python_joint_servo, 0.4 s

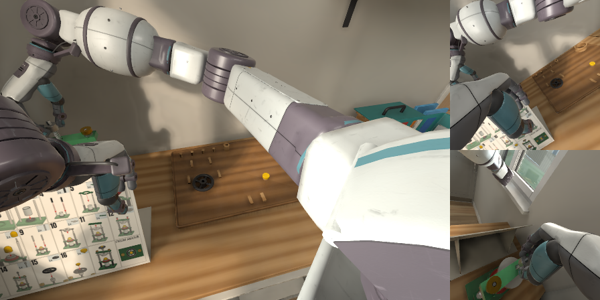R joints 110 35 -70 70 110 -81 -55, 844 -135 320, 1 2 -100, 2 100 2, 17, tips 19 38 153, 34 77 154, 9 75 154. L joints 96 21 -66 132 54 -96 57, 499 -135 295, 0 0 -100, -76 65 0, 36, tips 22 -30 153, 33 -86 155, 9 -86 154. Torso joints 453. Base. Head -52 42. Camera 182 -68 638, 46 -59 -66, -79 -62 0
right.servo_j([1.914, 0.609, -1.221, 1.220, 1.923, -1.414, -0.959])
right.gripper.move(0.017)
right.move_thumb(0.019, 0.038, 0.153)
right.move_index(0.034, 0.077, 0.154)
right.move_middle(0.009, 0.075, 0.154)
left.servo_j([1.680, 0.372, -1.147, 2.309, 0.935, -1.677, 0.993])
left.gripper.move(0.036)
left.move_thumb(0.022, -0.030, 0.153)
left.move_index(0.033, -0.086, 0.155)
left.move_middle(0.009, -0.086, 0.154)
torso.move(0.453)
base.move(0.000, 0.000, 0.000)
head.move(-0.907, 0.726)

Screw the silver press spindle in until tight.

right.servo_j([1.943, 0.757, -1.323, 1.526, 1.605, -1.087, -0.131])
right.gripper.move(0.002)
right.move_thumb(0.023, 0.060, 0.146)
right.move_index(0.032, 0.067, 0.151)
right.move_middle(0.009, 0.066, 0.150)
left.servo_j([1.677, 0.373, -1.149, 2.311, 0.933, -1.677, 0.994])
torso.move(0.455)
